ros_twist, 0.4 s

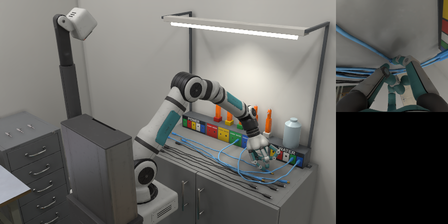R 636 -199 27, -3 -50 -87, -5 -87 50, 39, tips 0 28 100, 14 -4 146, 16 22 108, -16 22 108, -14 -4 146. Base. Camera -586 -856 875, 63 67 -39, 72 -70 -3

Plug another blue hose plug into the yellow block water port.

twist: {linear: {x: -0.002, y: -0.001, z: -0.036}, angular: {x: 0.00, y: 0.00, z: 0.00}}
gripper: {position: 0.039}
thumb: {thumb_x: 0.000, thumb_y: 0.000, thumb_z: 0.000}
index: {index_x: 0.000, index_y: -0.005, index_z: 0.005}
middle: {middle_x: 0.000, middle_y: 0.000, middle_z: 0.000}
ring: {ring_x: 0.000, ring_y: 0.000, ring_z: 0.000}
little: {little_x: 0.001, little_y: -0.003, little_z: 0.001}
cmd_vel: {linear: {x: 0.000, y: 0.000}, angular: {z: 0.000}}
